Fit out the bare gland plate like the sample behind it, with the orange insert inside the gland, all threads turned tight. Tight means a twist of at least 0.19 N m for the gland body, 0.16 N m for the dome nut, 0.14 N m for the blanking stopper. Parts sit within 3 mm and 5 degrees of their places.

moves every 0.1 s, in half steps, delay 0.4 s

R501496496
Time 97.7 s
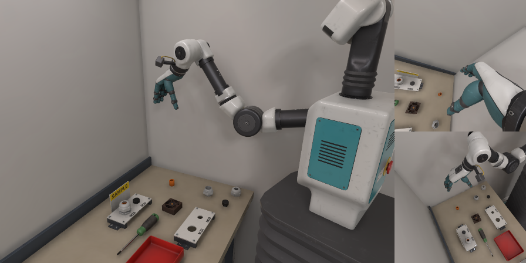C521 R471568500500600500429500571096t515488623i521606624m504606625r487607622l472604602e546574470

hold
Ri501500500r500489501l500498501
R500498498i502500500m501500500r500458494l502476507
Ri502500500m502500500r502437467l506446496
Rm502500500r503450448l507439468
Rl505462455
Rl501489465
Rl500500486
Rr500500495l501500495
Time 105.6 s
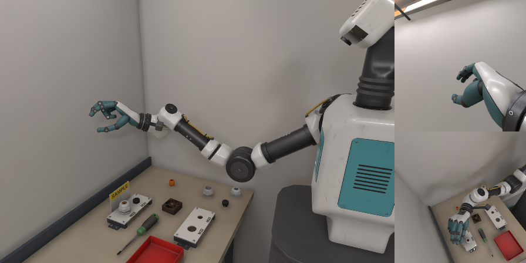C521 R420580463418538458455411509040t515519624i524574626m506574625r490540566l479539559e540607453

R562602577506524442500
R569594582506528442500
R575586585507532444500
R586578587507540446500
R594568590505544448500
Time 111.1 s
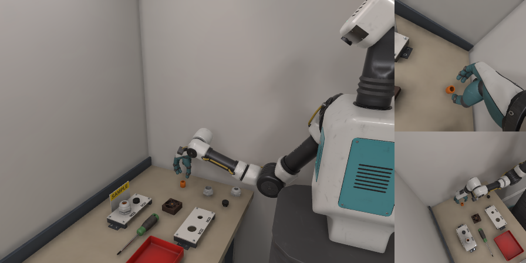C521 R485656518500600500430500571040t515519624i524574626m506574625r490540566l479539559e568626459

R502510498502500500500t500506500m500495500
Rt500499500m500499500
Rt500504499i499497499m500498499
Rt501509497i499495498m500496498r500500497l501501498
Rt501508498i499496499
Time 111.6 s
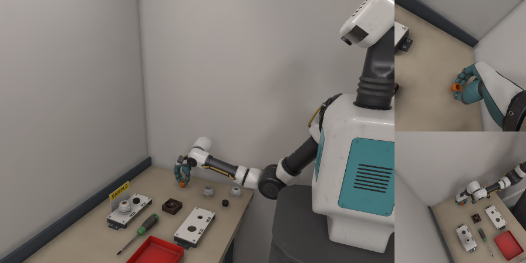C521 R485664518500600500430500571019t515529625i524563626m506563626r490540566l479539559e569627458

Rt501509498i499495499m500496499r500500497l501500497
Rr500500497l500500498
R499490496l500500498
R499482496r500500497l500500498
R503464495500502500500r500500497l500501498
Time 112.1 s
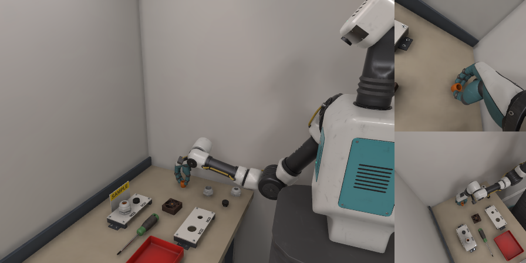C521 R485664518500600500430500571018t515529624i524562626m506562625r490540563l479540557e569627457

R511444494500504500500t501509497i499494498l500501498
R524430488500510500500m500496498r500501498l500501498
R543424477500520500500t501510497r499501498l500501498
R563432465500528500500m500495498l500501498
R582446456500532500500t501512497i499494498r500501499
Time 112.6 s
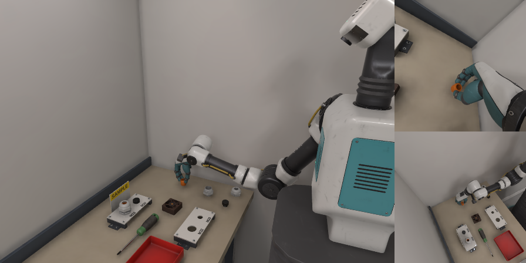C521 R486658518500600500431500572018t515529624i524562626m506562625r490540559l479540554e569627458

R589468452500534498500
R589490450500532498500r500501499
R576504459500526498500r499501499
R554508471500520498500
R532506482500512498500
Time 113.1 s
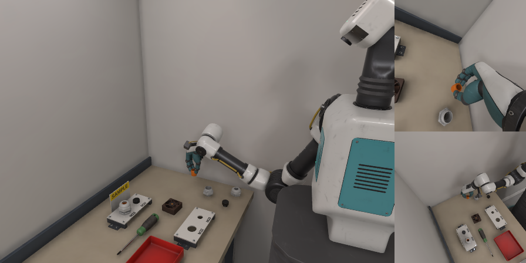C521 R502644510500600501449499586017t515530624i524561626m506562625r490542557l478542551e577631453

hold
hold
hold
hold
hold
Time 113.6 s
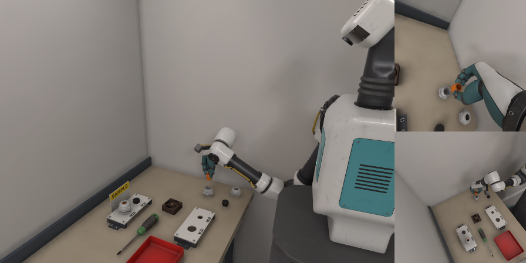C521 R514645504500600501462500593017t515530624i524561626m506562625r490543556l478542551e585635447

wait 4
R499498496
hold
hold
hold
R497506496500500502500
R495516495
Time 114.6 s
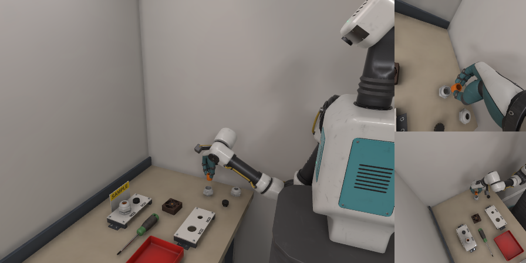C521 R514646503501600500462500593017t515530624i524561626m506562625r490543556l478542551e585635447

R495528493500500502500
R497534492500500502500
R497536494
R499532496
R499526496
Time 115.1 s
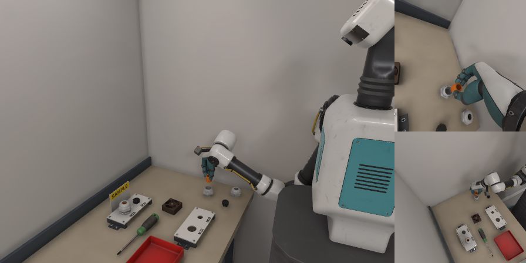C521 R513649503500600500462500593017t515530624i524561626m506562625r490543556l478542551e586636445

R500522498
R500516498
R500510498t501508498i499495499m500496499
R500502498500498500500t500503500i500498500m500499500
Rt500499500i500501500m500501500
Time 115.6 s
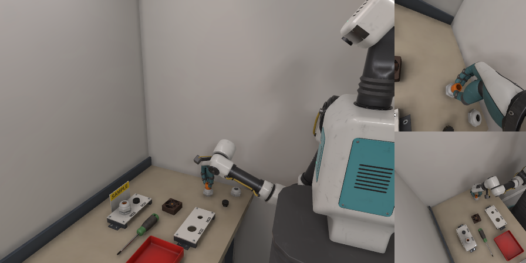C521 R513657502499600500462499593017t515530624i524561626m506562625r490543556l478542551e588637443

R500496498t500497500i500503500m500503500
R500496498500502500500t500495500i500505500m500505500
Rt500483500i500519499m500518500r500500503l501498502
Rt500485500i500518499m500517500r500499504l501497503
Rr500498507l501498506
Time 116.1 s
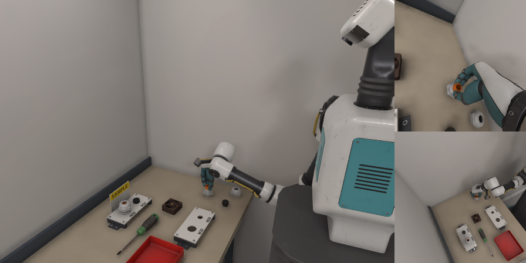C521 R513659502499600500461499592021t515528624i524563626m506564625r490543556l478542551e589637443

Rr500500504
Rr500500504
R500500498l500500502
R502506498r500500502l500500502
R502514498
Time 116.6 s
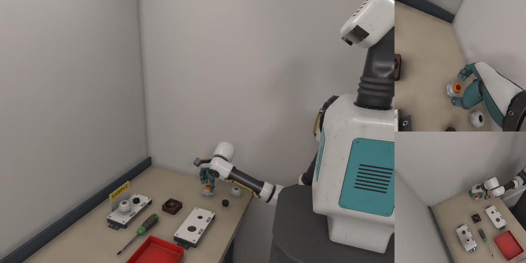C521 R513659502499600500462500593055t515512624i524582625m506582625r490541562l479539557e589637443

R502524498r500499501
R502530498500500498500t500509500i500491500m500491500r500499501
R501526496t500512500i500488500m500488500
R499516496t500512500i500488500m500488500
R500506498t500502500i500499500m500499499
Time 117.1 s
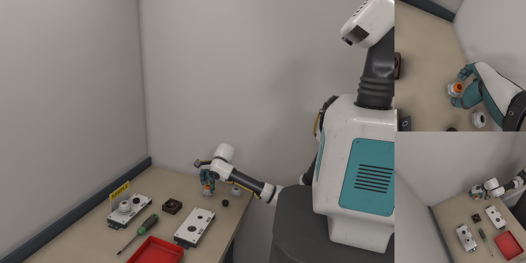C521 R513662502499600500462500593056t515511624i524583625m506582625r490541565l478539559e590637442

Rt501507499i499499500m500498499r500500499l501500499
Rt501515497i499496499m500496498r500500497l501500497
R500502498t501516497i499494499m500493498
Rt501517497i499491499m500491498r500500497l501500497
Rr500500497l501501498
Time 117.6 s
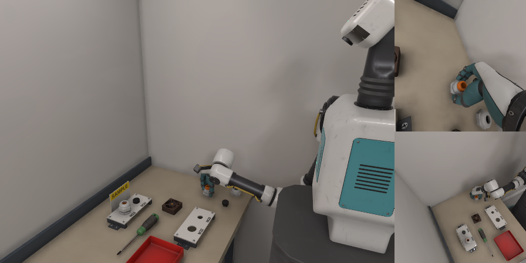C521 R513666502500600500462500593039t515519624i524574625m506573625r490540565l479539559e590637441

Ri499491498l500500498
R500494498r500500497l500500498
R500486498
R498466500500496500500t501517496r500501497l500501498
R494446501500492500500
R489428506500480500500
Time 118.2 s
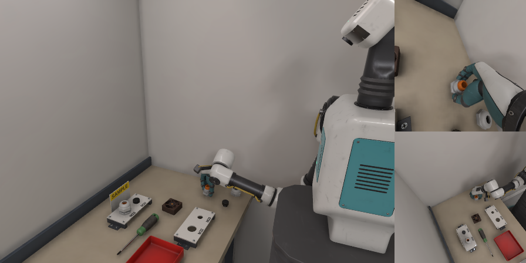C521 R513666502500600500462500593037t515521624i523573625m507573625r490540560l479539555e590637441

R480418514500466500500r500501498l500501499
R471412521500454500500
R468418524500448500500
R473434521500454500500r500502499l500501499
R480452514500466500500
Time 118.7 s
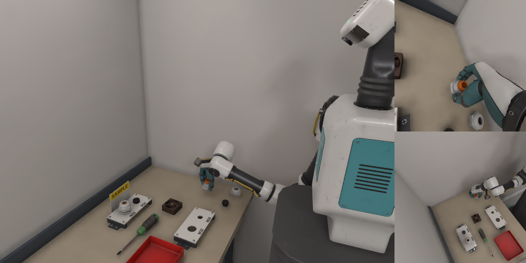C521 R511655503500600500453500588037t515521624i523572625m507573625r490541557l478540552e588636448

R489472506500482500500
hold
hold
hold
hold
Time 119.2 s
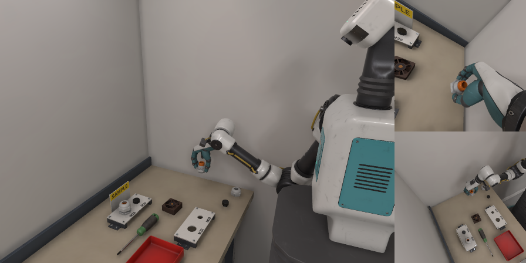C521 R505639509500600500425500566037t515521624i523573625m507573625r490543555l478542551e585630463

B500501500
B498506500
B495515500
B492526500
B489535500
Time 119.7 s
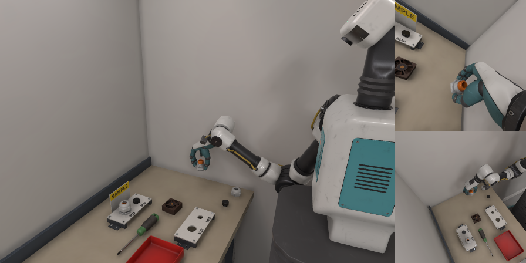C521 R505638509500600500424500565037t515521624i523573625m507573625r490543555l478542551e585630463

B487542500
B486547500
B484552500
B483553500
B484553500
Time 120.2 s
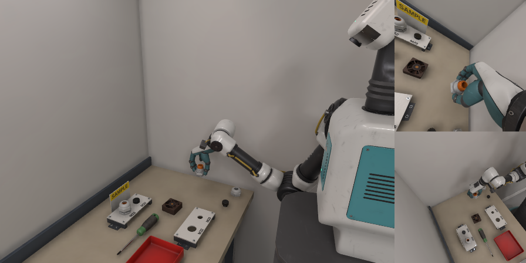C521 R504638493500600500424500565037t515521624i523573625m507573625r490543555l478542551e584630447

B485550500
B485547500
B487541500
B490534500
B492525500
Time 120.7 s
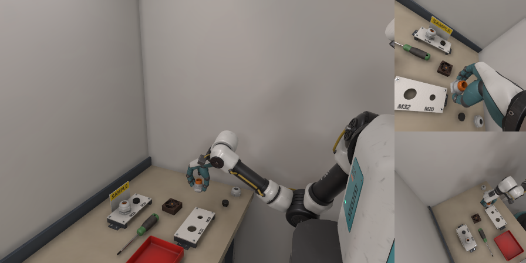C521 R502638463500600500424500565037t515521624i523573625m507573625r490543555l478542551e583630418

B495516500
hold
hold
hold
Ri500492499m499492498
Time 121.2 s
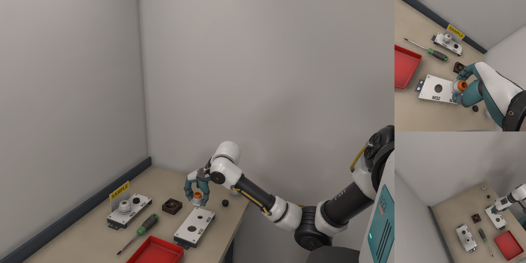C521 R501638446500600500424500565037t515521624i523573625m507573625r490543555l478542551e583630401

hold
hold
hold
hold
hold
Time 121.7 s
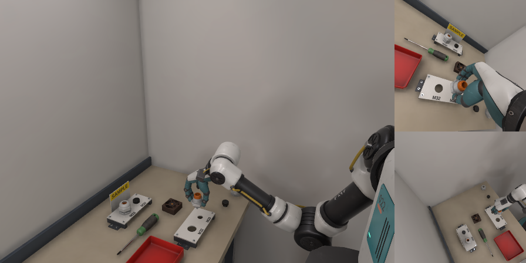C521 R501639447500600500424500565037t515521624i524573625m506573625r490543555l478542551e582630401

R500498498500490500500
R497500494500476500500
R495502493500458500500
R490506491500440500500
R488508492500426502500
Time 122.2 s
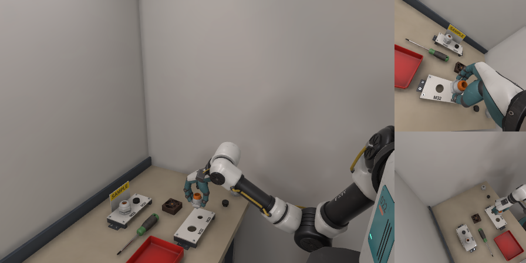C521 R501639446500600500423500563037t515521624i524573625m506573625r490543555l478542551e583630401

R488508492500416502500
R488508492500412500500
R488508490500412500500
R488510490498412502500
R493512493498412502500
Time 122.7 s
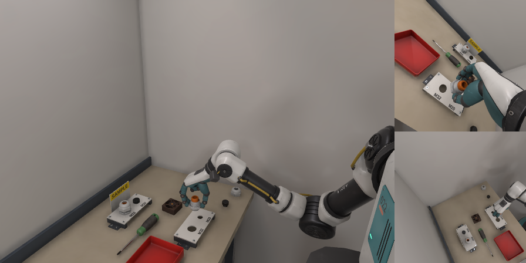C521 R499641445501600500401500515037t515521624i524573625m506573625r490544555l478542551e590624413

R495512497498412502500
R497514496500414500500
R499512496500420500500
R499512496500428500500
R501508496500446502500
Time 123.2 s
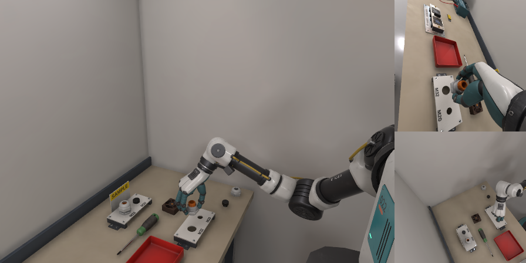C521 R497645443500600500419500442037t515521624i524573625m506573625r490544555l478542551e580616420

R501504496500464502500
R504498497502482500500
R502496498
hold
hold
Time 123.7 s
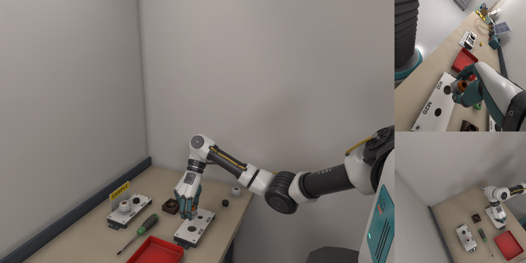C521 R496648443499600499461499408037t515521624i524573625m506573625r490544555l478542551e564611419

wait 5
R504496497
hold
hold
hold
R501504496
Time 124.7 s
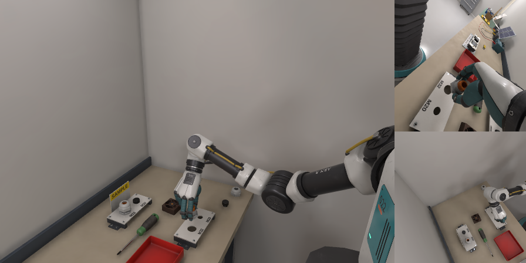C521 R496648443500600500464500407037t515521624i524573625m506573625r490544555l478542551e563610418

R503514495
R503530493
R503538493
R503542493
R501536496
R501526496
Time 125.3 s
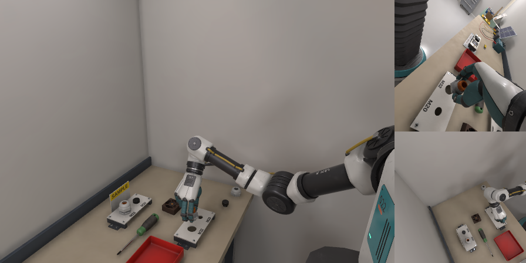C521 R497652443500600500463500407037t515521624i524573625m506573625r490544555l478542551e564611418

R502514498
R502506498
R504502497
R504502497
hold
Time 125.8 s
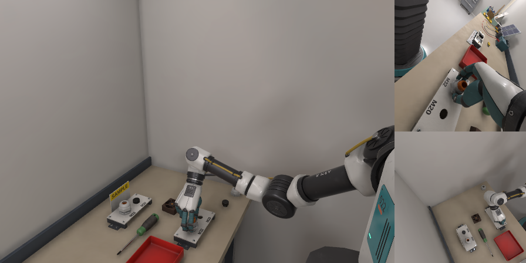C521 R497661442499600500464500407037t515521624i524573625m506573625r490544555l478542551e563613416

hold
R502502500500542498500
R502502500500586498500
R504502499500608500500
R504502499500610500500
R504502499500610500500
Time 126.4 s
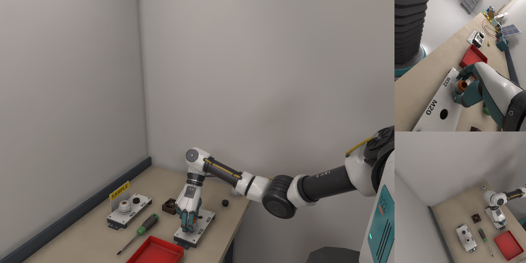C521 R497661442499600500462500408037t515521624i524573625m506573625r490544555l478542551e566614416

R502502500500610500500
R502502500502610500500
R502502500502610500500
R504502499502610500500
R504502499500610500500
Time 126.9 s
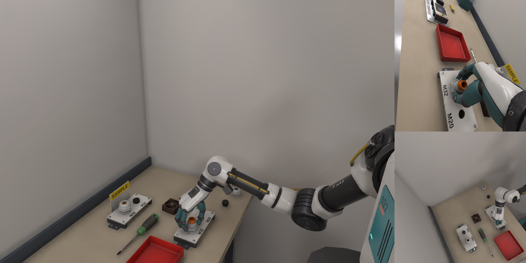C521 R497661442500600500403500474037t514521624i524573626m506573625r490544555l478542551e588626410

R504502499500610498500t501516497i498490498
R504502499500612498500
R504502499502612498500
R504502499502610498500
R504502499502610498500i499491498m500493499
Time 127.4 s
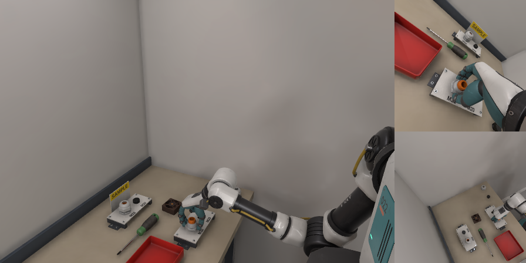C521 R497661442499600499422500563037t515521624i524573626m506573625r490544555l478542551e582634388

R506502499500612498500
R506502497500610498500
R504502497500610498500
R504502497500610498500
R506502497500604498500t500513497i499494499m500495499
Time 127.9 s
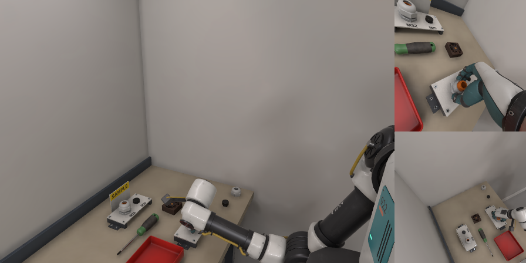C521 R497661443499600500507500600037t516520624i524572625m506572625r490544555l478542551e562630379

R506502497500568498500t501504500i500498500m500498500
Rt501499500i500501500m500501500
Rt502497500i500504500m500503500
Rt501496500i500506500m500505500
Rt501491500i500510500m500511500r500498504l501498504
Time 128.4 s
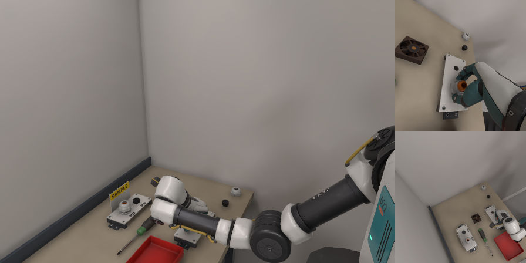C521 R497661443500600500582500557037t514519624i524571625m507572625r490544555l478542551e544616386

Rt500492500i500508500m500509500l500499503
Rt500496500r500498507l501498506
Ri500502500r500499504l500499503
R502496498500494500500t500501500l500500503
R500496498500458500500r500500502l500500502
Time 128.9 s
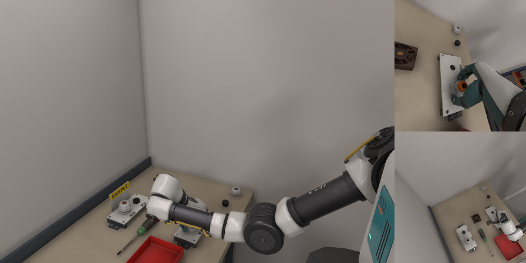C521 R498662443500600500585500553054t515511625i524580625m507580626r490542558l478541553e544615387

R500496498500418500500
R501496496500394500500r500500502
R503496495500390502500r500500502l501500501
R504498497500390502500
R502498500502390500500
